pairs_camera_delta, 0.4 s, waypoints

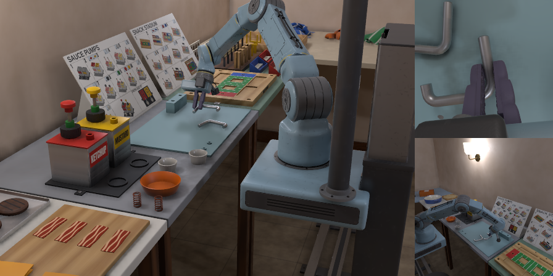R -30 -116 1981, -19 97 -17, -94 -13 31, 10. Base. Camera 688, -1 -93 -38

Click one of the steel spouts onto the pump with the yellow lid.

position x=-75 y=-9 z=-128 rotation rx=+25.3 ry=+3.3 rz=-8.6 grip=-10 | base forward=+0 left=+0 turn_left=+0.0
